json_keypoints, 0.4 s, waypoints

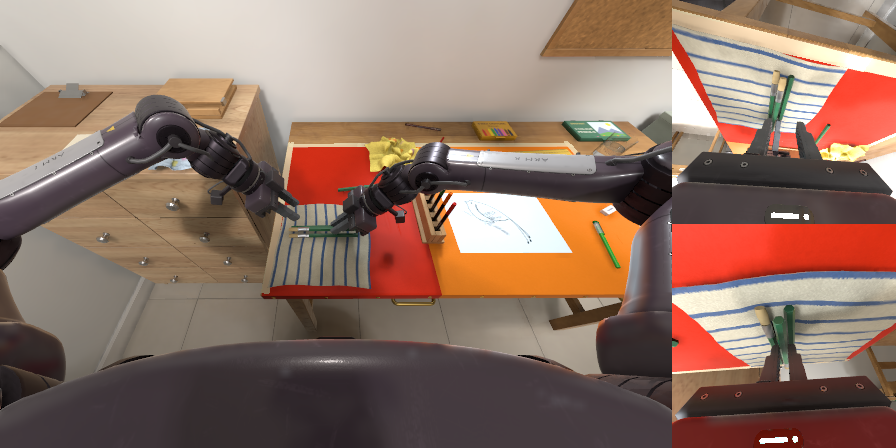R 455 0 781, 0 64 -77, -100 -1 0, 11. L 463 105 848, 7 -54 -84, 99 12 0, 34. Base. Head 0 56. Camera 127 1 1286, 56 0 -83, 0 -100 0
{"right": {"points": [455.5, -76.7, 873.2, 470.5, 0.5, 781.2, 439.6, 0.3, 781.2]}, "left": {"points": [454.9, 169.4, 949.2, 490.0, 108.1, 848.5, 436.5, 101.4, 848.4]}, "base": [0.0, 0.0, 0.000], "head": [0.000, 0.977]}

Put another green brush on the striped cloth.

{"right": {"points": [457.0, -76.9, 872.6, 471.2, 0.2, 780.6, 442.1, 0.1, 780.6]}, "left": {"points": [455.0, 170.8, 948.7, 489.8, 108.6, 848.4, 436.2, 102.1, 848.3]}, "base": [0.1, 0.0, 0.000], "head": [-0.003, 0.977]}
